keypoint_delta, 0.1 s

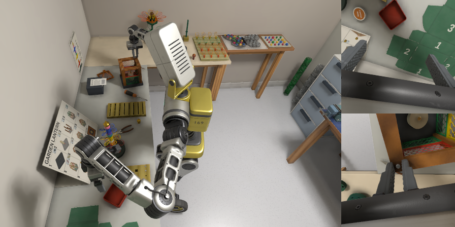R -224 937 1389, 0 100 0, -94 0 -35, 15. L -233 785 347, 0 100 0, 29 0 -96, 110. Base. Camera 1925, 4 76 65, 100 -5 0

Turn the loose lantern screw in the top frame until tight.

R500500500504500501496500498
